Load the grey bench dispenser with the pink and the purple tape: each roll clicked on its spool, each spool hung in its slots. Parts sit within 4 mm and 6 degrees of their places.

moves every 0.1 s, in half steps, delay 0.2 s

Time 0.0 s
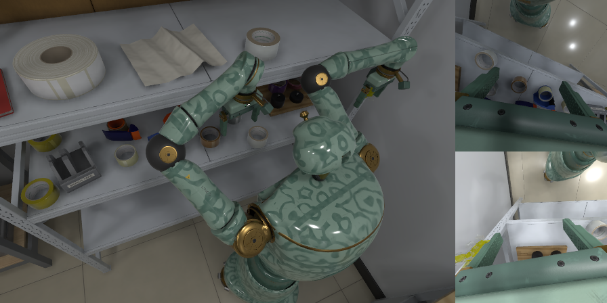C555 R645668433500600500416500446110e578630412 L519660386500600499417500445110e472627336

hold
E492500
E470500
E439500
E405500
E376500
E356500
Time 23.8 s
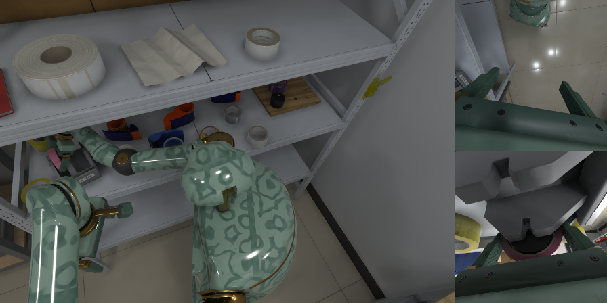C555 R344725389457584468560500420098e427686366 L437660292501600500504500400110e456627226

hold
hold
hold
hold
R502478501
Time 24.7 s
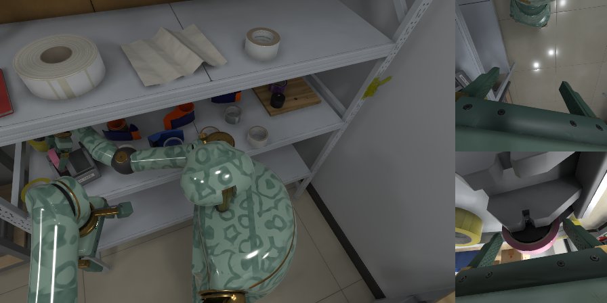C555 R345717390457585468560500420110e427682366 L437660292501600500504500400110e456627226

R556462599513498491500
R565482616514498489500
R570488621515498487500
R579492616516498485500
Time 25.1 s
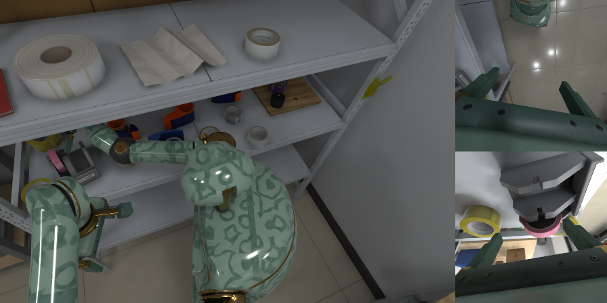C555 R353708405462588473561503421110e426677371 L437660292501600500504500400110e456627226

R587496607517496486500
R600498593516496485500
R613500579516498485500
R624502566517498483500
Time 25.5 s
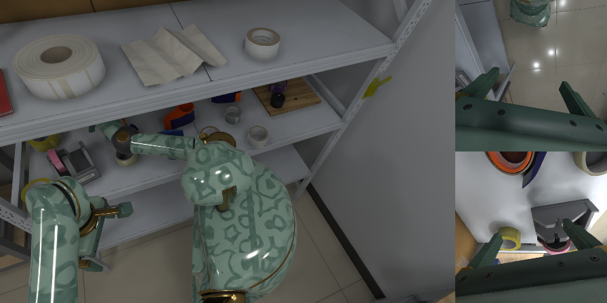C555 R369706428470594483563506422110e426675380 L437660293501600500504500400110e456627226

R628506557515496483500
R629506555513496482500
R629508555515496483500
R629506555515496483500
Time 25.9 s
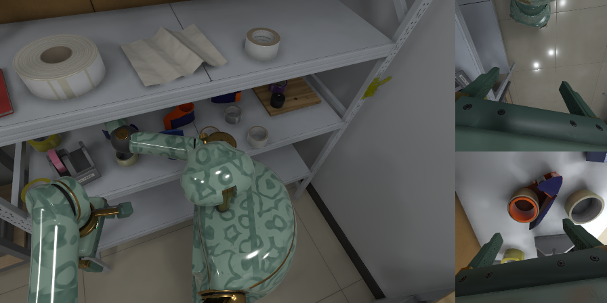C555 R397706443481598494565507424110e427671379 L437660292501600500504500400110e456627226

R630506553515496483500
R631506554514496484500e503488521
R630508553514498484500
R629506555514498484500
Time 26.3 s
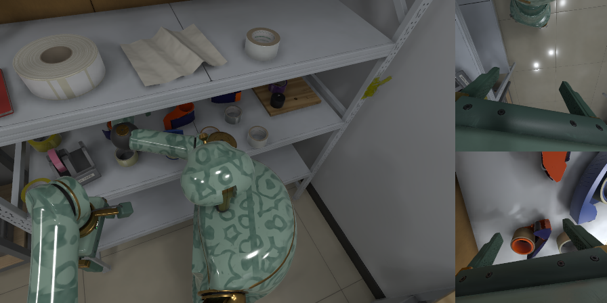C555 R420707453490600502567508427110e427669380 L437660292501600500504500400110e456627226

R629506555515498483500
R627506554515496483500
R627506554515496483500
R629506555514498484500
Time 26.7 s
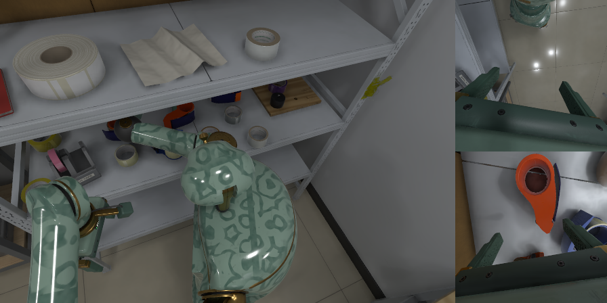C555 R446708464500599512569508429110e428669388 L437660292501600500504500400110e456627226

R631506556514498484500
R629506555516496485500
R629504555517496483500
R629504555517498483500
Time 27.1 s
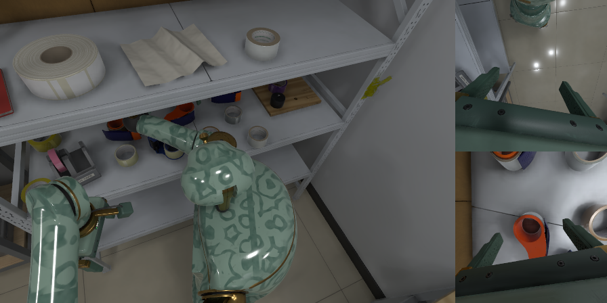C555 R473709476510597521572507431110e431671400 L437660292501600500504500400110e456627226

R629504555516498485500
R629506555516496485500
R631506556515496483500
R629504555517498483500
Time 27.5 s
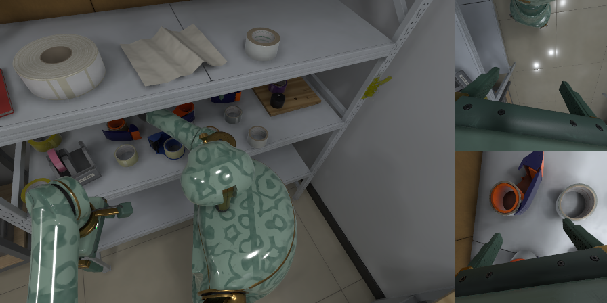C555 R502711488520592533575507434110e441676420 L437660292501600500504500400110e456627226

R628504557516498485500
R628504557516498485500
R629506555517496483500
R629508555517496483500
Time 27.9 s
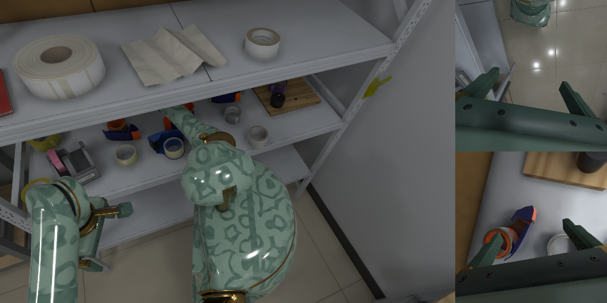C555 R528712500529586541576505436110e455679435 L437660292501600500504500400110e456627226

R627512554517498483500
R626518556517498483500
R624522555515498483500
R615522551514498484500
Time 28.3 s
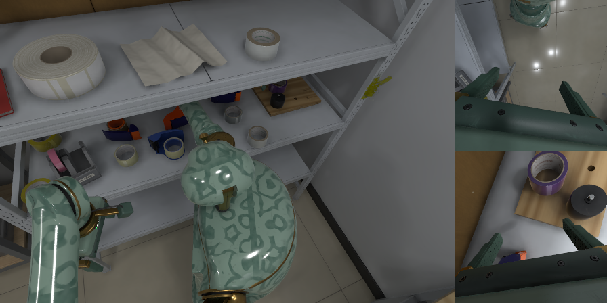C555 R551714509536579549578503437110e467681444 L437660292501600500504500400110e456627226

R603520543513498486500
R577516533511500490500
R553510524509500491500
R526504514
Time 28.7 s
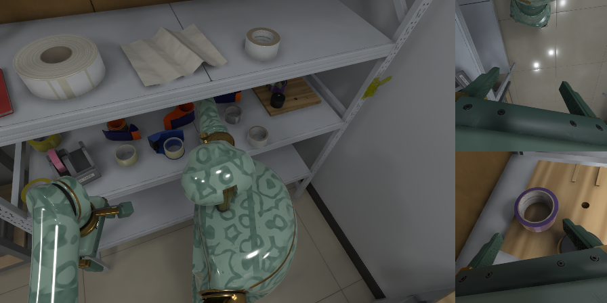C555 R574718519543571556579501439110e486681451 L438660293501600500504500400110e456627226

R509500504
hold
hold
R511506514
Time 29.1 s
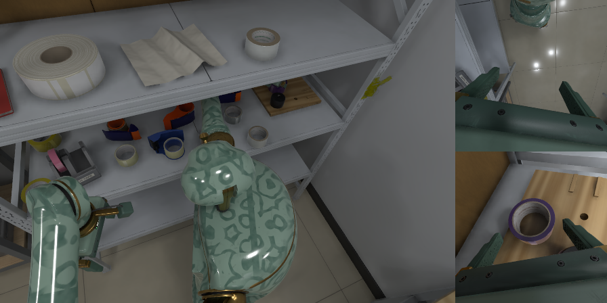C555 R579720521545568558579500439110e492680452 L437660292501600500504500400110e456627226

R523514526
R529526533
R525534531
R518538524
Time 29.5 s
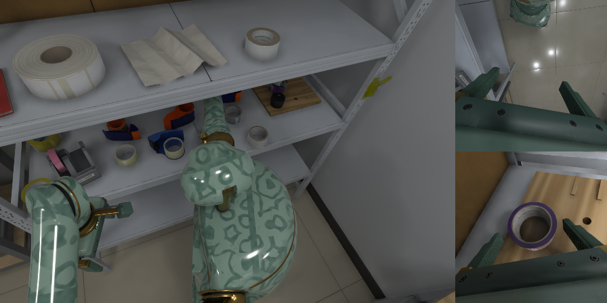C555 R582722525545568558579500439110e495680453 L437660293501600500504500400110e456627226

R513536515
R507534510
R506530507
R503518503
